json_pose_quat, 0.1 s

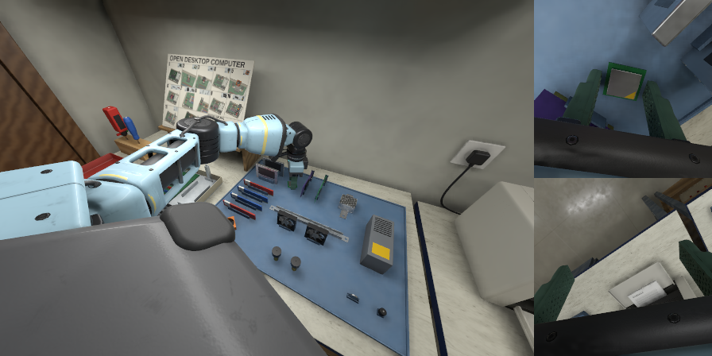R 331 -374 400, 0 0 -100, 0 100 0, 110. L 607 394 21, 0 -1 -100, 68 74 0, 44. Base. Head 49 41. Camera 180 63 509, 49 56 -66, 75 -66 0
{"right": {"position": [0.331, -0.374, 0.400], "rotation": [0.001, 0.000, 1.000, 0.000], "gripper": 0.110}, "left": {"position": [0.607, 0.394, 0.021], "rotation": [0.001, 0.362, 0.932, -0.003], "gripper": 0.044}, "base": [0.000, 0.000, 0.000], "head": [0.851, 0.721]}

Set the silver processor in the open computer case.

{"left": {"position": [0.607, 0.393, 0.021], "gripper": 0.004}, "head": [0.850, 0.721]}
